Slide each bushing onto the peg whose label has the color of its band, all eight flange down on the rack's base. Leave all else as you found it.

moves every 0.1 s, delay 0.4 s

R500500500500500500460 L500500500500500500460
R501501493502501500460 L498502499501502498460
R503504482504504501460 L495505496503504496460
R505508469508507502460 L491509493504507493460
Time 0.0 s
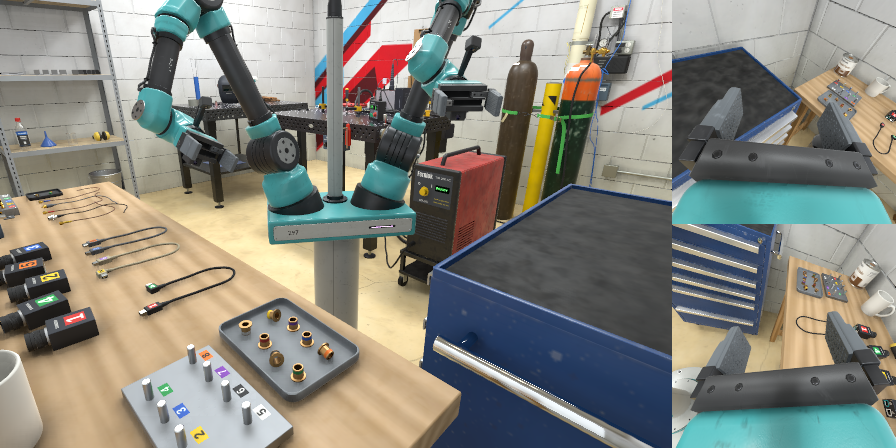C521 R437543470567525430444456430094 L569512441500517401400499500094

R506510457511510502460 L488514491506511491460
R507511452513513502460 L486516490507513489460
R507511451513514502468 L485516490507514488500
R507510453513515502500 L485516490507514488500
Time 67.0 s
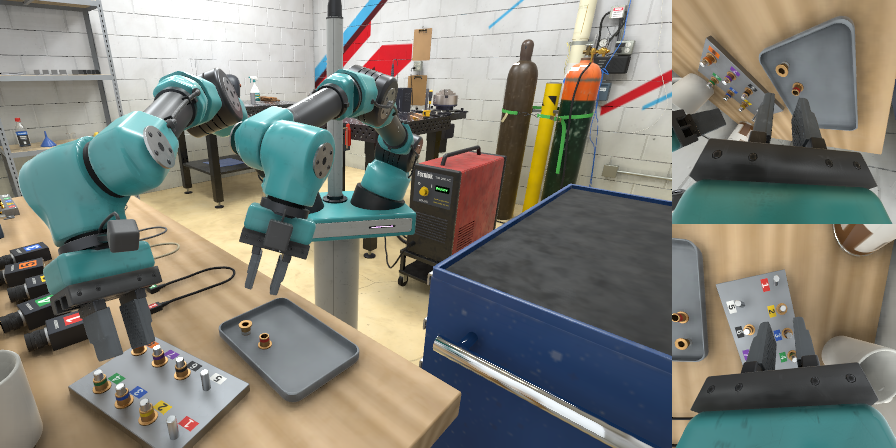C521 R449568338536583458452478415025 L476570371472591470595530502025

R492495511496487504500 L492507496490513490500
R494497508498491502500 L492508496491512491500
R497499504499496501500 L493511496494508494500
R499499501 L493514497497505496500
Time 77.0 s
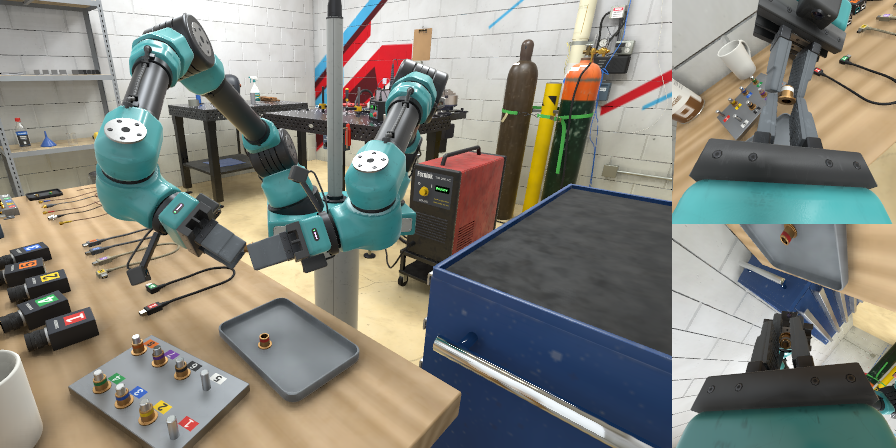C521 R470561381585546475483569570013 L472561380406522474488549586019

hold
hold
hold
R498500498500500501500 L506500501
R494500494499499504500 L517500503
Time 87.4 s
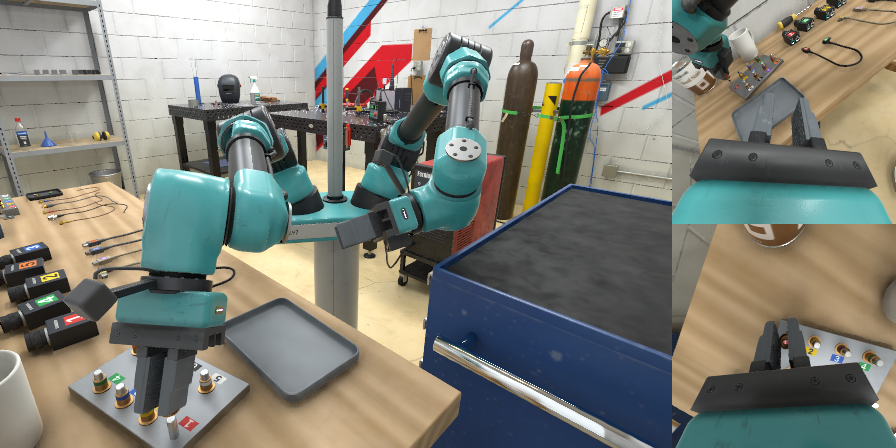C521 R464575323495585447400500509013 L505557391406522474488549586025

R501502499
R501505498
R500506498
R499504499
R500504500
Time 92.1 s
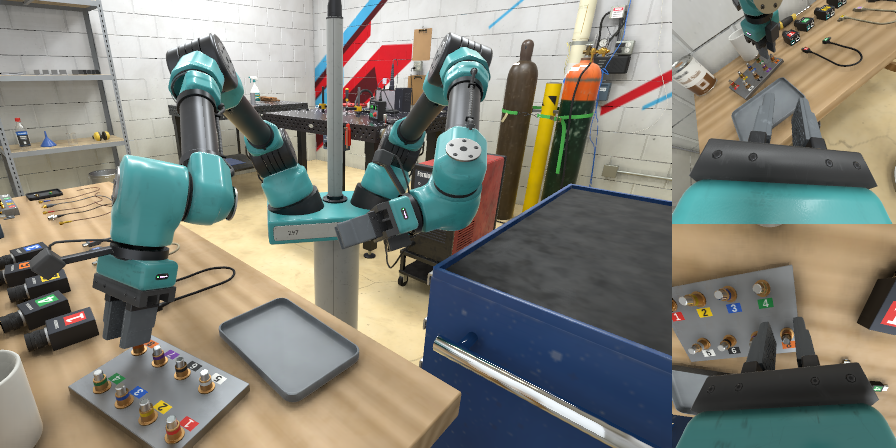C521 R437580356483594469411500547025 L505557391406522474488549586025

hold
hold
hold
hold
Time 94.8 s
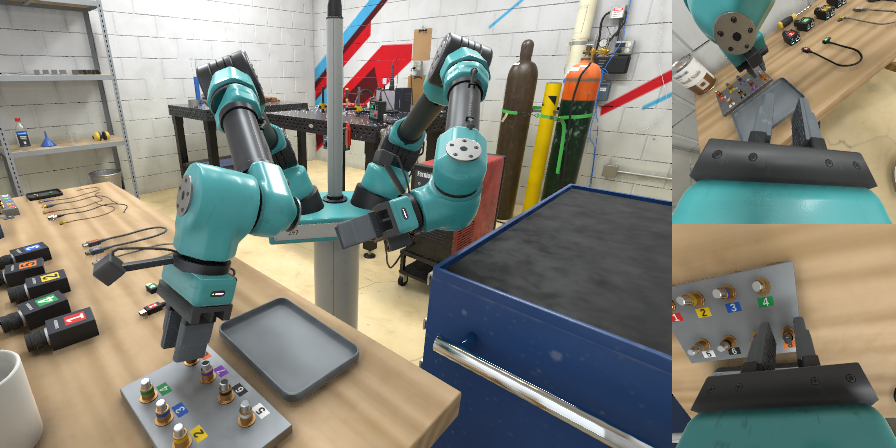C521 R457581352476594475427500569025 L505557391406522474488549586025

R501469520
R501467533500500500540
R502466541500500500540
R502470545500500500540
R501472547500500500535
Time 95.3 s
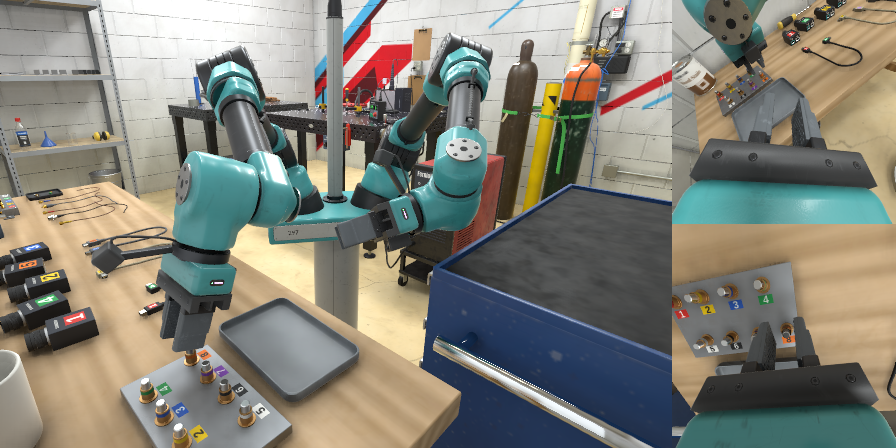C521 R457576353476594475427500569025 L505557391406522474488549586025

R501473545
R501479535
R501486524
R501493512
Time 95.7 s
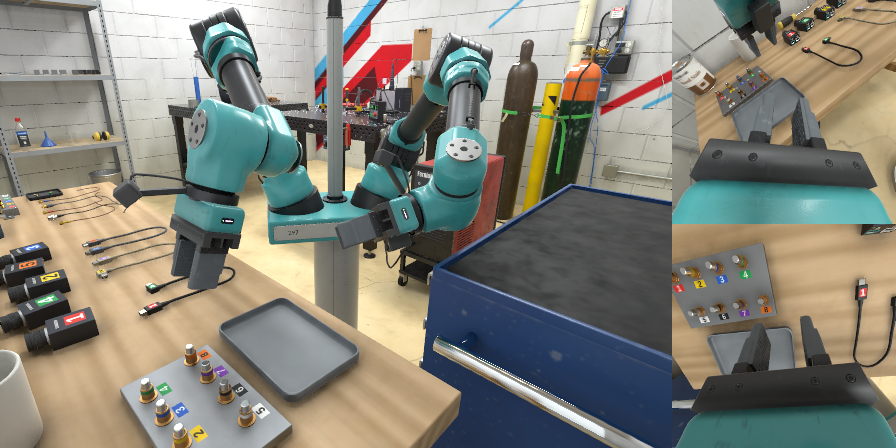C521 R458561372476593474427500569049 L505557391406522474488549586025

hold
R500501501
hold
R500500500
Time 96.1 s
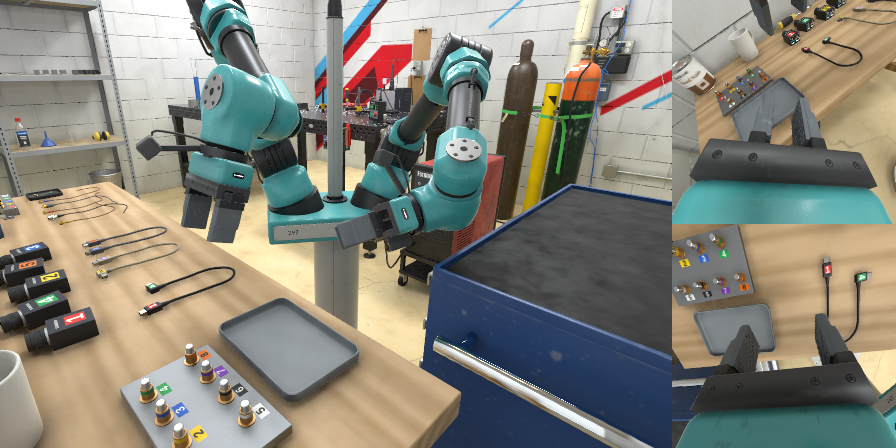C521 R458553386476593474427500569070 L505557391406522474488549586025

hold
hold
hold
hold
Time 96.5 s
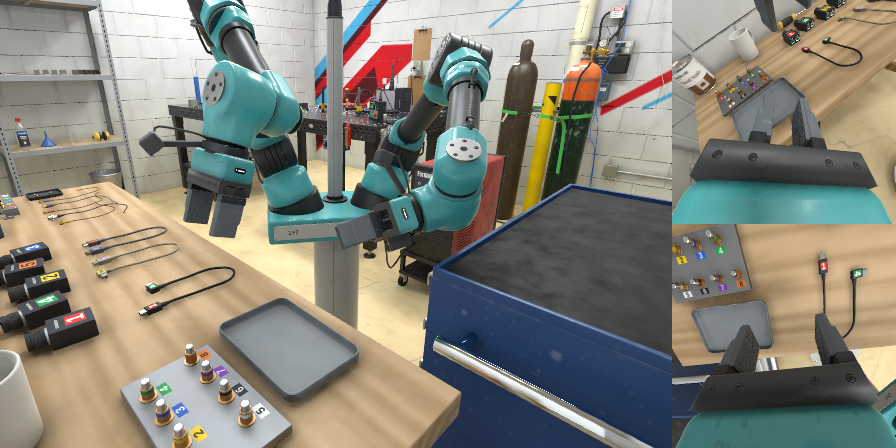C521 R458552386476594474427500569070 L505557391406522474488549586025

hold
hold
hold
hold
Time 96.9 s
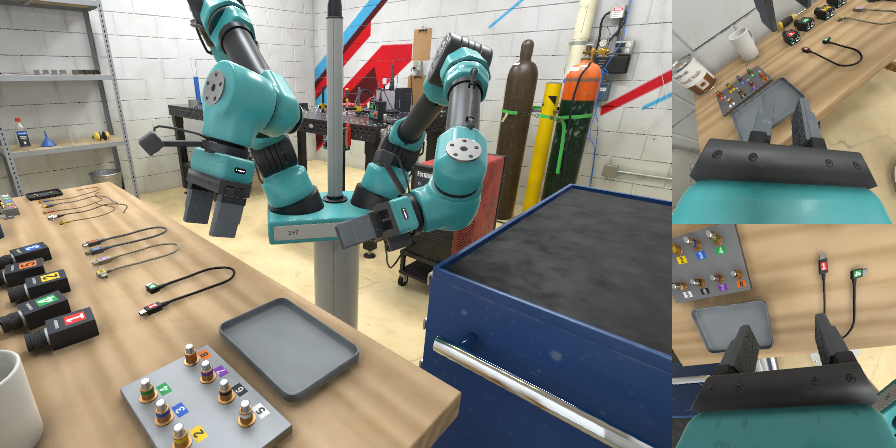C521 R458552386476594474427500569070 L505557391406522474488549586025

hold
hold
hold
hold
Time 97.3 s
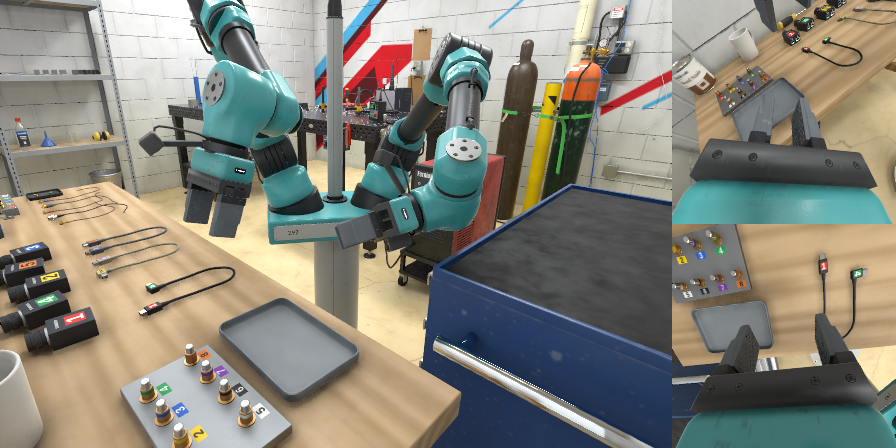C521 R458552386476594474427500569070 L505557391406522474488549586025

done
